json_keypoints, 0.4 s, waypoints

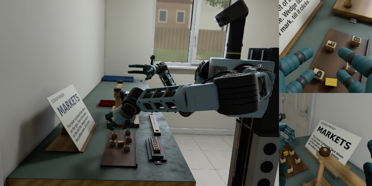R 453 -279 283, 67 74 -7, 74 -65 19, 112, tips 19 -66 131, 19 66 131, -19 66 131, -19 -66 131. L 543 100 107, 29 -73 -62, -93 -37 0, 32, tips 19 24 131, 19 -24 131, -19 -24 131, -19 24 131. Base. Camera 496 932 403, -4 -98 -19, -100 3 5
{"right": {"points": [373.1, -368.2, 291.7, 404.7, -236.7, 270.8, 502.0, -322.0, 295.3], "thumb": [18.6, -65.8, 131.2], "index": [18.6, 65.7, 131.2], "middle": [-18.6, 65.7, 131.2], "ring": [-18.6, -65.7, 131.2]}, "left": {"points": [508.1, 188.1, 181.4, 518.9, 90.7, 107.4, 567.4, 110.2, 107.2], "thumb": [18.6, 24.4, 131.3], "index": [18.6, -24.0, 130.7], "middle": [-18.6, -24.2, 131.0], "ring": [-18.6, 24.5, 131.0]}, "base": [0.0, 0.0, 0.000]}

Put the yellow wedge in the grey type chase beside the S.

{"right": {"points": [372.9, -368.4, 291.6, 404.5, -236.9, 270.8, 501.7, -322.3, 295.5]}, "left": {"points": [497.8, 188.1, 145.0, 499.7, 89.9, 71.1, 550.2, 105.1, 71.0], "thumb": [18.6, 24.9, 130.5], "index": [18.6, -24.2, 130.7], "middle": [-18.6, -24.2, 130.6], "ring": [-18.6, 24.4, 130.7]}, "base": [-0.1, -0.1, 0.000]}
